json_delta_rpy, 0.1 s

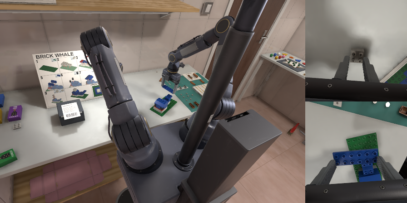R 457 -235 907, 1 -1 -100, -95 -32 0, 88. L 513 107 848, 0 0 -100, 84 55 0, 29. Base. Camera -280 375 1551, 64 -44 -63, -47 -87 13

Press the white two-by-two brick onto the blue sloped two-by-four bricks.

{"right": {"position": {"x": -5.7, "y": -1.6, "z": -4.6}, "rotation": {"roll": -0.1, "pitch": -0.1, "yaw": 1.9}, "grip": 0.68}}
